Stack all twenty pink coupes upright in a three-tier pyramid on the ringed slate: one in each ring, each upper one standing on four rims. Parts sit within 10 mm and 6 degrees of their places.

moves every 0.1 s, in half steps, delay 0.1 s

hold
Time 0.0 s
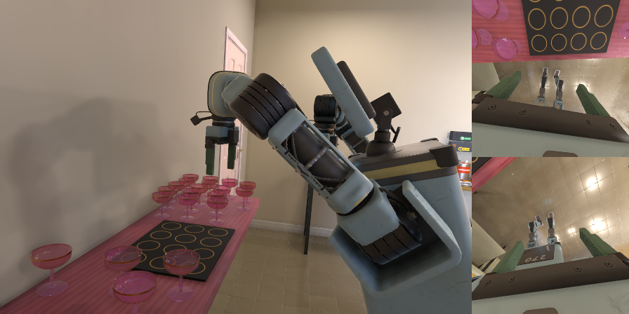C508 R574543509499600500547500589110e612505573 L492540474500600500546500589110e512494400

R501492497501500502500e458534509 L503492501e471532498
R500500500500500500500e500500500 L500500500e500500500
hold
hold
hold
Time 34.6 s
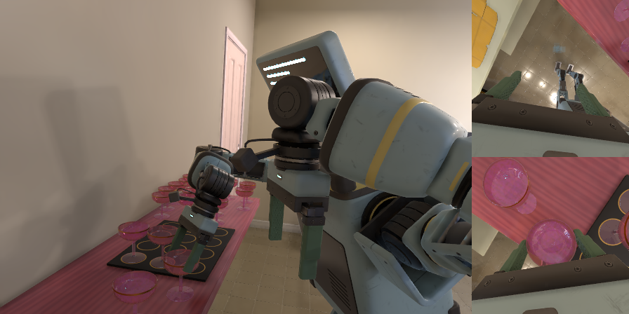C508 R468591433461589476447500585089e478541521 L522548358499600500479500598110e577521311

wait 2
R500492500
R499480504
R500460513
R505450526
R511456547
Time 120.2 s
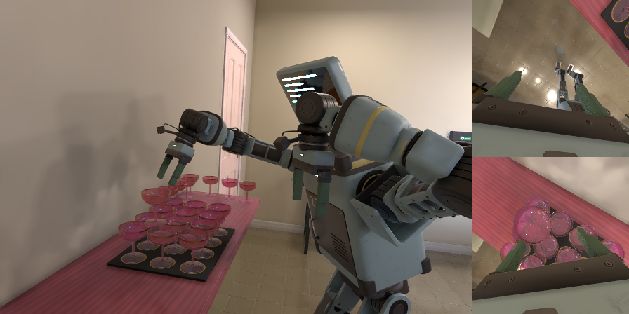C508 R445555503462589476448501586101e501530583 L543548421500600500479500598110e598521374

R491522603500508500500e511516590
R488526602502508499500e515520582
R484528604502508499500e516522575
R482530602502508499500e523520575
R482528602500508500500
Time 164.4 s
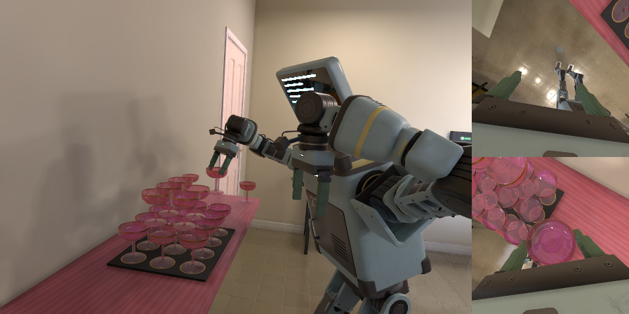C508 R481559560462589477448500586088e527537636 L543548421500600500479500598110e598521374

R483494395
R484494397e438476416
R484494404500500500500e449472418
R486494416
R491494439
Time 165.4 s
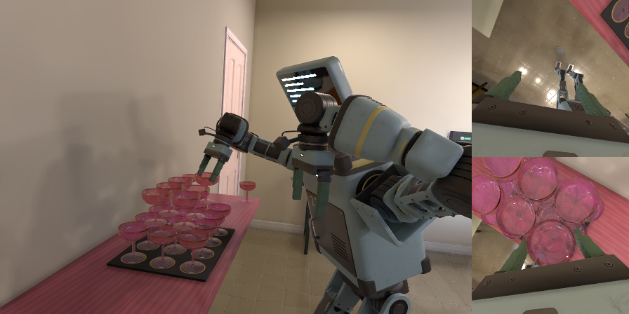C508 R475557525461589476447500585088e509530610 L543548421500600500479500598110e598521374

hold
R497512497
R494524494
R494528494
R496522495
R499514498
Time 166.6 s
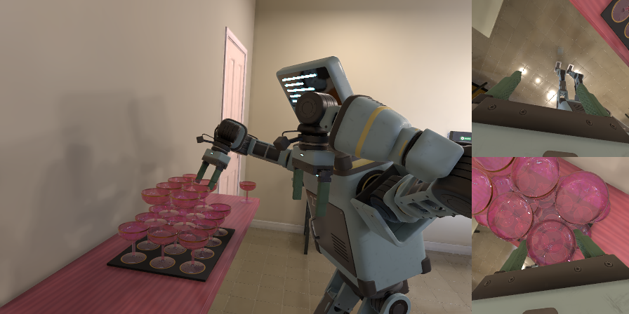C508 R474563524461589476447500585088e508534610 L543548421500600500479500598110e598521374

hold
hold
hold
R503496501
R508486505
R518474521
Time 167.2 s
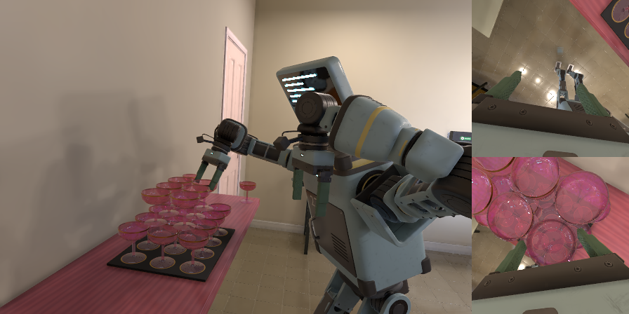C508 R474563524461589476447500585101e508534610 L543548421500600500479500598110e598521374

R530466542
R541472566
R549486582
R550502592500498500500e561508586
R549510593
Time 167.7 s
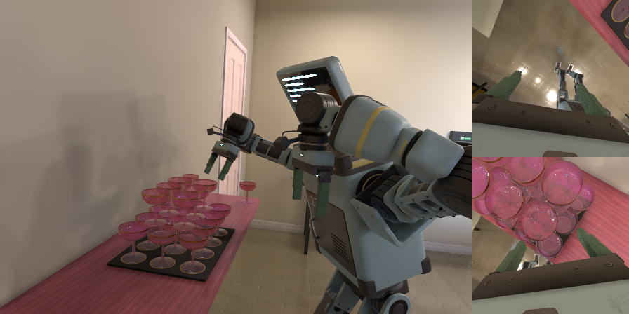C508 R485557540461589476447500585101e519533627 L543548421500600500479500598110e598521374

R547518594501496497500
R545524594501494497500
R543524595500494500500
R541524596500494500500
R537522595501494497500
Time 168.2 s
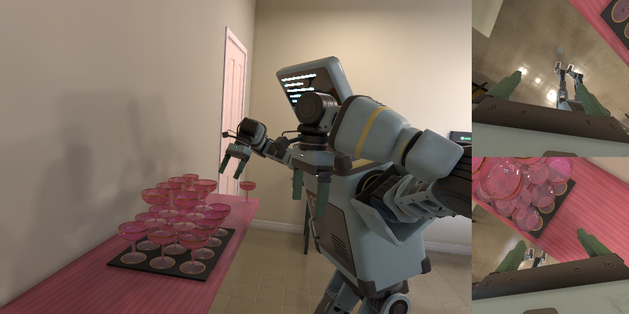C508 R497562566462589474443500582101e545542650 L543548421500600500479500598110e598521374

R530522594501494497500
R526522589500494500500
R525522587500494500500
R526522590499494498500e605532515
R528522594501494497500
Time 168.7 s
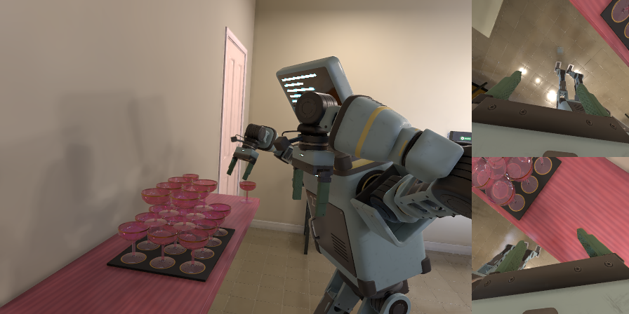C508 R506569591464589472439500579101e577550658 L543548421500600500479500598110e598521374

R529522598502494499500
R530524600500494500500
R529524598500494500500e585524488
R528524601e569526486
R528524601502498499500e554520485
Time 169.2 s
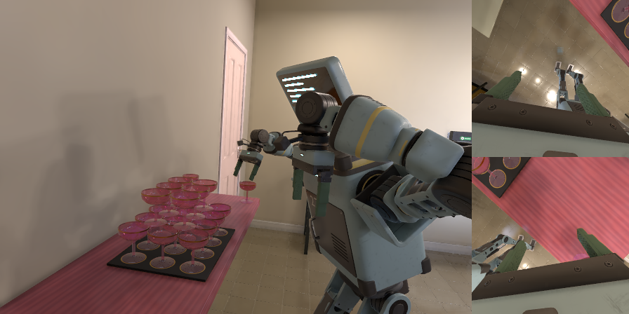C508 R514575619466589470434500575101e602557656 L543548421499600500479500598110e598521374

R529524598500498500500e550514484
R528522594500498500500e538512486
R524520585
R519516570
R513512546
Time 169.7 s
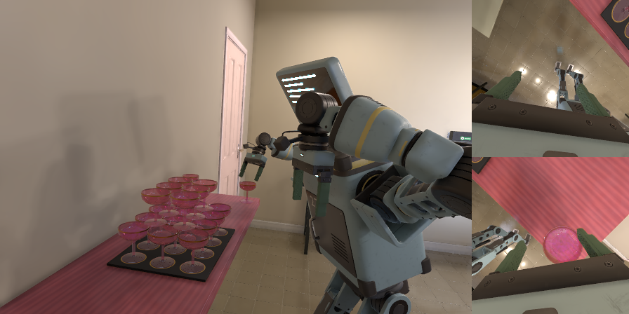C508 R522582644466589469433500575101e612560653 L543548421499600500479500598110e598521374

R507506525
hold
R501500502
R500500500
hold
hold
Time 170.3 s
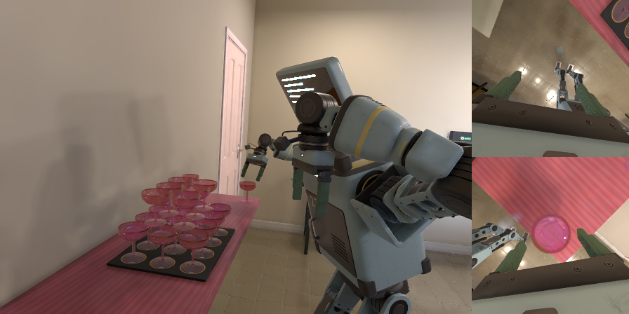C508 R523583649466589470433500575101e612560652 L543548421500600500479500598110e598521374

hold
R494514494
R487530488
R487534488e494512500
R488532490
R491522493
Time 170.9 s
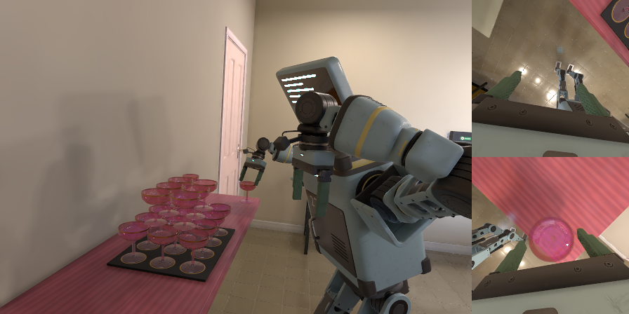C508 R520590647466589470433500575101e612561652 L543548421500600500479500598110e598521374

R496514495500500500481
R497508497
R499504498
hold
hold
R499490496500500500492
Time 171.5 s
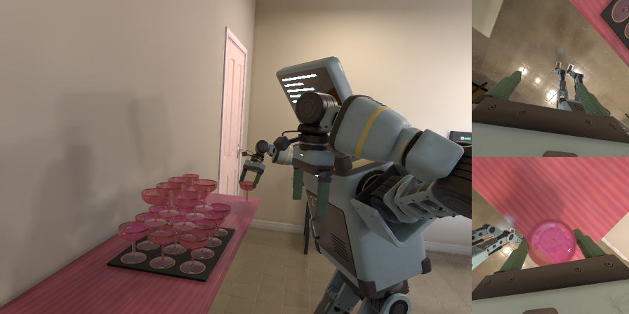C508 R520591646466589470433500575089e612562652 L543548421500600500479500598110e598521374

R497476492
R489452476
R481434458
R474428439e450484516
R469432426
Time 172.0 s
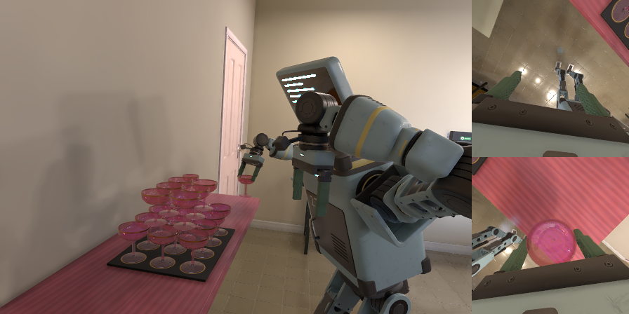C508 R516578637466589470433500575089e605558655 L543548421500600500479500598110e598521374

R464438417500500500500
R462444414500502500500
R462448412
R461452410500502500500
R460454408500504500500
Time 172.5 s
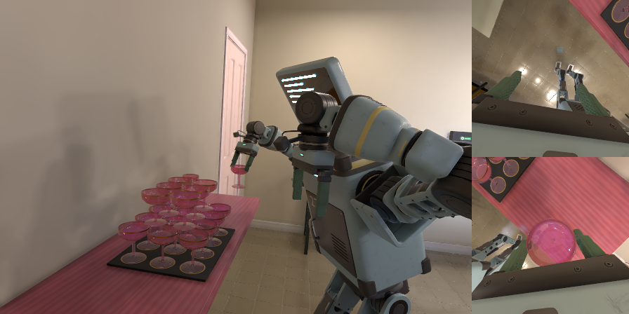C508 R505562613466589471435500576089e584551659 L543548421500600500479500598110e598521374

R460456408498504501500
R460456408498506501500
R461458410501506502500
R460458408501506502500
R460456408e391464458
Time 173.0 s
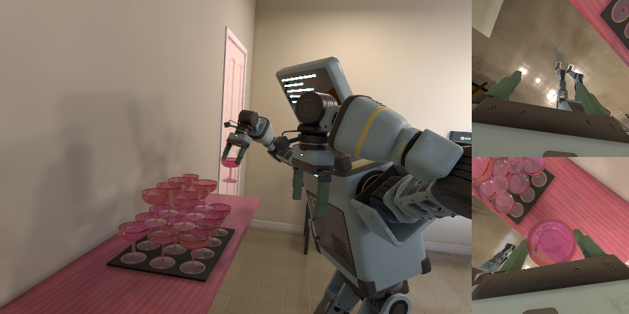C508 R494550588464589472439500579089e553543653 L543548421500600500479500598110e598521374

R460456406500504500500e398458448
R462458405500506500500e405456439
R462462405500506500500
R462460407499506503500
R462464405499506503500
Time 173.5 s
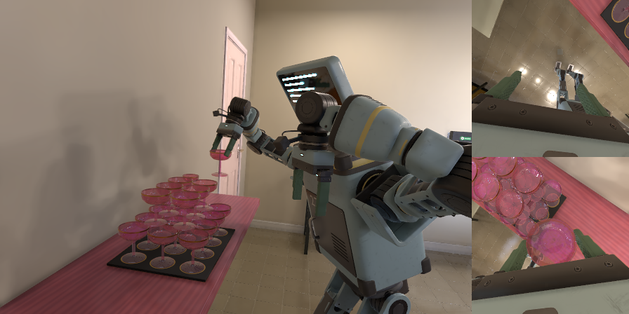C508 R483538562463589474443500582089e527532635 L543548421500600500479500598110e598520374

R461466404501506502500
R460474402e447462417
R462482401498504501500
R462488401498504501500
R459492400
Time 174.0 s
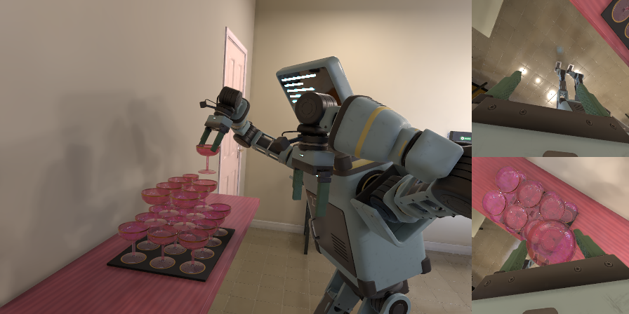C508 R473532537462589475446500584089e514524616 L543548421500600500479500598110e598521374

R459496398501502502500
R459500398
R459500398e484482404
R460500402e491484403
R463498409e498486405
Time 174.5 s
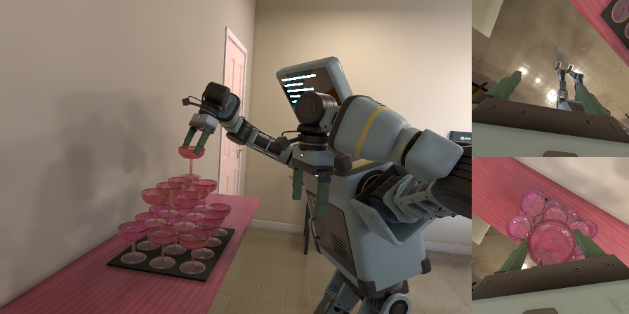C508 R460531506462589477447500585089e505518583 L543548421500600500479500598110e598521374

R466500419
R474498441
R483506466
R491498486498500501500
hold
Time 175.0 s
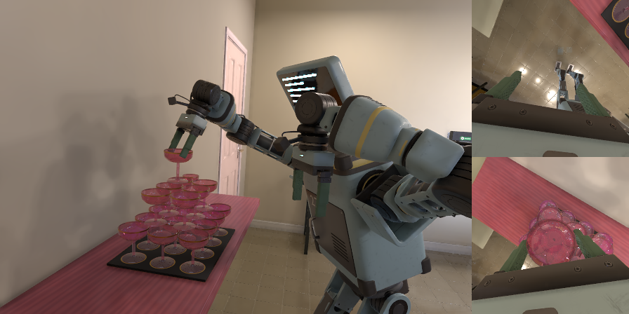C508 R454531492461589476447500585089e506516567 L543548421500600500479500598110e598520374

hold
hold
hold
R503514501
R503526503497500499500
R501528504496500499500
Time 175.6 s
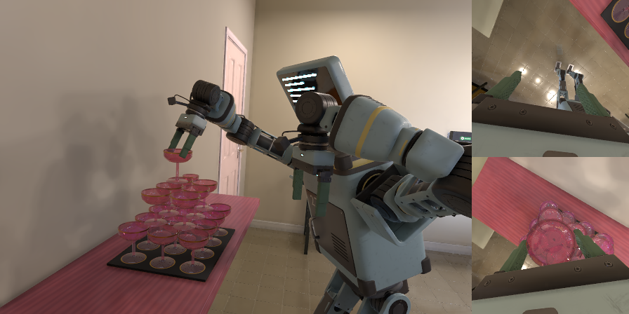C508 R454533492461589476447500585089e505518569 L543548421499600500479500598110e598520374

R501522502
R502516499
R500510500
hold
hold
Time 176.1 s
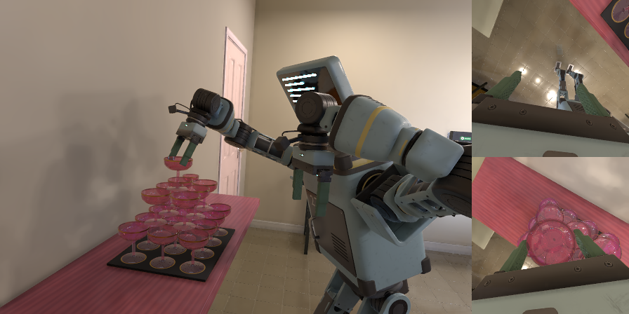C508 R455538493461589474447502585089e504521571 L543548421499600500479500598110e598520374

hold
R500500500
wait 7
R500500500500500500512
hold
hold
hold
hold
hold
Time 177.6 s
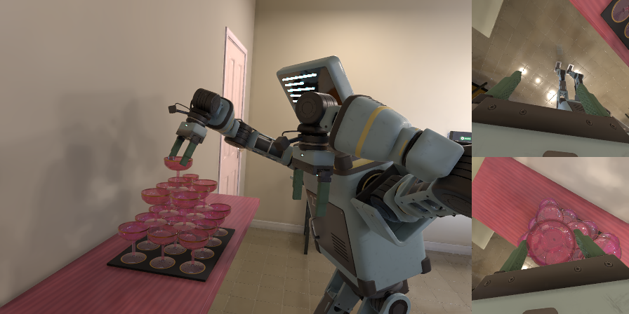C508 R455538493461589474447502585096e504521570 L543548421500600500479500598110e598520374

hold
hold
R501498502
R506490504
R511478513
R519464529
